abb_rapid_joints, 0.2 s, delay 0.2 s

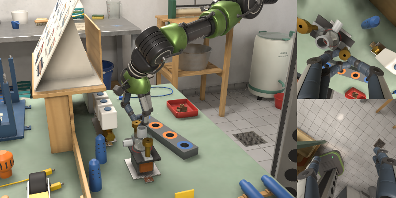R joints 55 -7 100 37 -111 53, 326 -444 171, 16 -6 -99, -24 -97 2, 126, tips 0 -75 146, 12 74 147, -12 74 147. L joints 56 14 67 38 -78 93, 396 574 120, -4 1 -100, 91 -41 -4, 3, tips 0 11 142, 12 -23 147, -12 5 137. Torso joints 845. Base. Camera 121 1376 548, 27 -88 -39, -96 -29 1
T_ROB_R: MoveAbsJ [55.0,-6.9,100.5,36.5,-111.1,53.2], vmax, fine, tool0;
T_ROB_R: g_MoveTo 126.1;
T_ROB_R: Set_thumb [0.0,-74.8,145.6];
T_ROB_R: Set_index [11.5,73.6,146.7];
T_ROB_R: Set_middle [-11.5,73.6,146.7];
T_ROB_L: MoveAbsJ [55.7,14.3,67.2,38.1,-77.7,92.9], vmax, fine, tool0;
T_ROB_L: g_MoveTo 2.6;
T_ROB_L: Set_thumb [0.0,10.9,141.7];
T_ROB_L: Set_index [11.5,-22.8,147.2];
T_ROB_L: Set_middle [-11.5,5.2,137.1];
Set_torso [845.0];
Set_base [0.0,0.0,0.0];

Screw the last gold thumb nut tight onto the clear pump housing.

T_ROB_R: MoveAbsJ [54.9,-7.0,100.6,36.5,-111.0,53.4], vmax, fine, tool0;
T_ROB_L: MoveAbsJ [55.7,14.2,67.6,38.2,-77.9,92.0], vmax, fine, tool0;
T_ROB_L: g_MoveTo 0.3;
T_ROB_L: Set_thumb [0.0,6.5,139.8];
T_ROB_L: Set_index [11.5,-15.9,145.2];
T_ROB_L: Set_middle [-11.5,6.3,136.5];
